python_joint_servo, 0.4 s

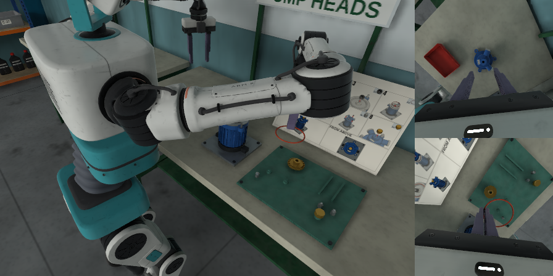R joints 108 44 -108 85 -77 85 -86, 525 -272 156, 1 -1 -100, -82 -57 0, 4. L joints 115 37 -109 81 -70 90 -71, 530 233 216, 0 0 -100, 93 -36 0, 60. Torso joints 372. Base. Camera -101 -614 625, 49 61 -63, 78 -62 1
right.servo_j([1.882, 0.765, -1.893, 1.486, -1.350, 1.488, -1.499])
right.gripper.move(0.004)
left.servo_j([2.002, 0.643, -1.908, 1.405, -1.226, 1.562, -1.242])
left.gripper.move(0.060)
torso.move(0.372)
base.move(0.000, 0.000, 0.000)

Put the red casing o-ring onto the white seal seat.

right.servo_j([1.935, 0.625, -1.852, 1.585, -1.282, 1.508, -1.528])
right.gripper.move(0.000)
left.servo_j([2.000, 0.645, -1.908, 1.408, -1.227, 1.559, -1.241])
torso.move(0.373)
